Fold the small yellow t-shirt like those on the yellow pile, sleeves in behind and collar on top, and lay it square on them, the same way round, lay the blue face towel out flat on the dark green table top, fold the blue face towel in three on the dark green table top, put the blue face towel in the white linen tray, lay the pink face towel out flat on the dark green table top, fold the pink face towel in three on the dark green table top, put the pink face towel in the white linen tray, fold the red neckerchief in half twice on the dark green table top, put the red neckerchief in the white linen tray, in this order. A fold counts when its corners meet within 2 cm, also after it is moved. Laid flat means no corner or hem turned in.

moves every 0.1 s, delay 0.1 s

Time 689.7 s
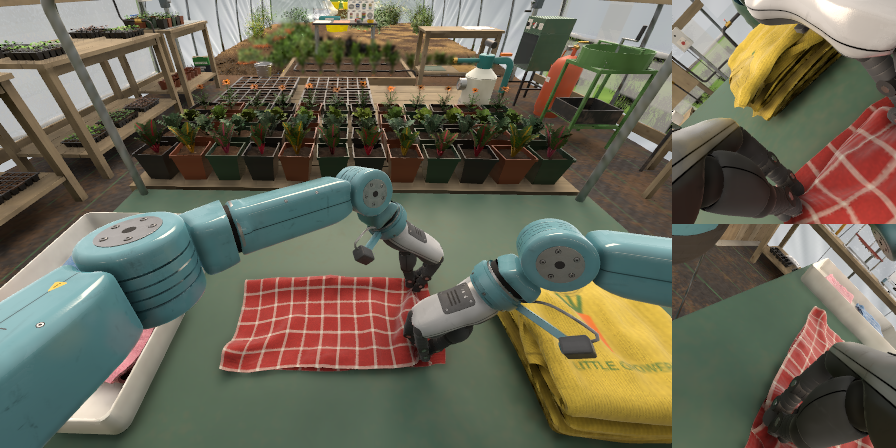C540 R538608300500600500400500500000t514547623i522550626m502548626e623547269 L539608333500600500400500500000t513455625i522444627m503455624e456556297 E500540

R500500500500500499500t504515492i498489494m502497496
R501500500t502491500i500510501m502513500
R502500500t502477502i500520501m500522501
R504500500t502477502m501521501
R505499500t500479501i500515499m501516500
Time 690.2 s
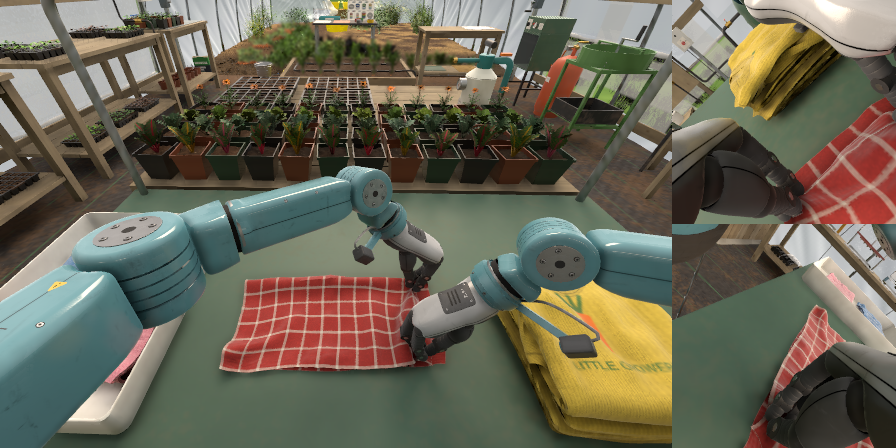C540 R539608300501600500400501500003t515540623i521559626m503559625e624547269 L539608333500600500400500500000t513455625i522444627m503455624e456556297 E500540

R505499500
R504500500
R504500500
R504500500
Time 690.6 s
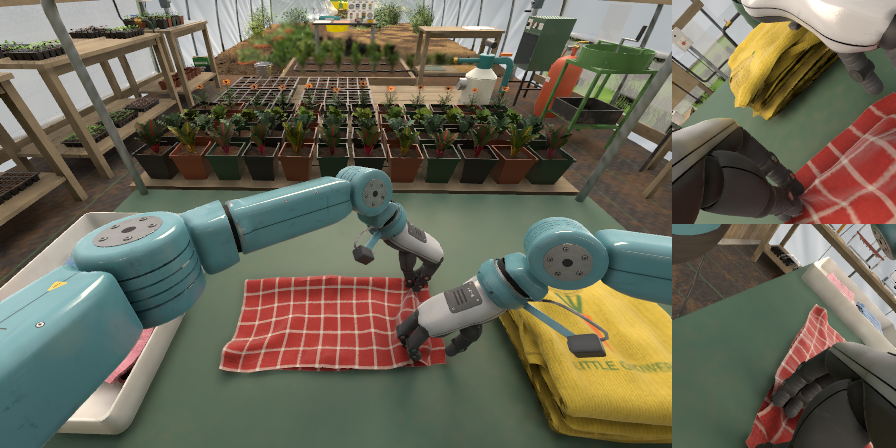C540 R540607300501600500400501500038t515520624i521574625m504574625e625547267 L539608333500600500400500500000t513455625i522444627m503455624e456556297 E500540

R504500500
hold
hold
hold
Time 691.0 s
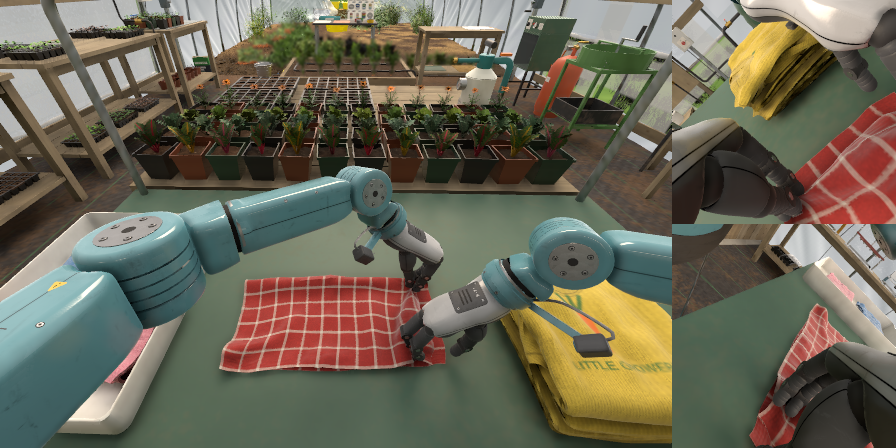C540 R542607300501600500400501500040t515519624i521574625m504574625e625547266 L539608333500600500400500500000t513455625i522444627m503455624e456556297 E500540

R502499500
R504497500501501501500
R504493500
R501490500
R496490500e498493503
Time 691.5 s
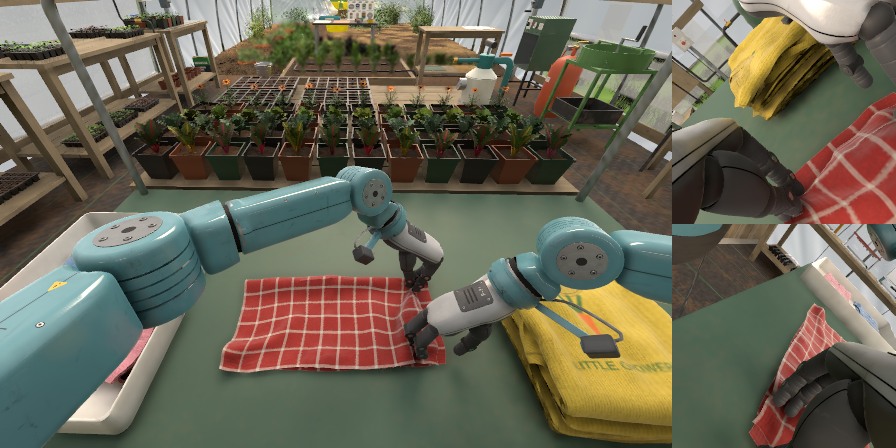C540 R543606300500600500400500501040t515519624i521574625m504574625e626547265 L539608333500600500400500500000t513455625i522444627m503455624e456556297 E500540

R492492500
R490496501
R490500501
R492501501
